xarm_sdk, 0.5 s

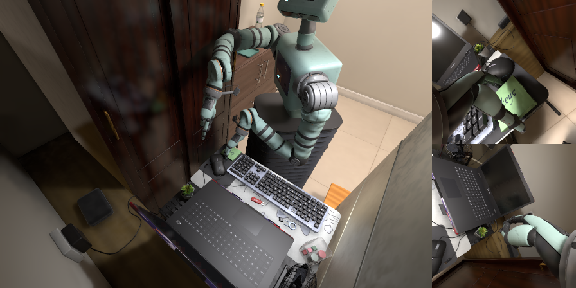R 470 271 295, 14 -8 -99, 42 91 -2, 0, tips 27 65 80, 24 92 102, 4 34 54. L 339 169 17, 0 0 -100, -70 -71 0, 81, tips 12 11 103, 18 -89 104, 3 -89 105. Camera 495 842 836, -8 -67 -74, -100 9 2
right.set_servo_cartesian([470.4, 270.5, 295.1, -178.9, 9.2, 155.1])
right.set_gripper_position(0)
right.move_thumb(27.5, 65.4, 79.7)
right.move_index(24.1, 92.0, 101.9)
right.move_middle(4.4, 33.8, 54.0)
left.set_servo_cartesian([339.5, 168.8, 16.6, 180.0, -0.1, -44.8])
left.set_gripper_position(850)
left.move_thumb(12.4, 10.5, 103.2)
left.move_index(18.1, -89.2, 104.1)
left.move_middle(3.4, -89.0, 104.9)

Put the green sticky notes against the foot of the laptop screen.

right.set_servo_cartesian([470.4, 270.6, 295.0, -178.9, 9.1, 155.1])
right.move_thumb(28.1, 65.7, 79.9)
right.move_index(23.8, 91.7, 102.5)
right.move_middle(4.4, 33.8, 53.9)
left.set_servo_cartesian([339.5, 168.9, 15.9, 179.9, -0.1, -45.3])
left.set_gripper_position(789)
left.move_thumb(12.4, 5.5, 104.2)
left.move_index(18.1, -79.8, 105.5)
left.move_middle(3.3, -83.2, 104.8)
